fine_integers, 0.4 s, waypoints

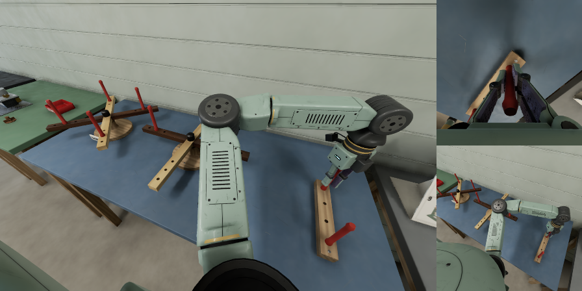R 657 -183 72, 0 0 -100, 61 -80 0, 11. Base. Head 23 42. Camera 233 33 503, 68 29 -67, 39 -92 0
65703,-18297,7222,-29735,-10046,-30,1112,0,0,0,4001,7346

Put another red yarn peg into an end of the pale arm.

65483,-17287,21879,-29632,-10451,-47,727,-1,1,0,3995,7344
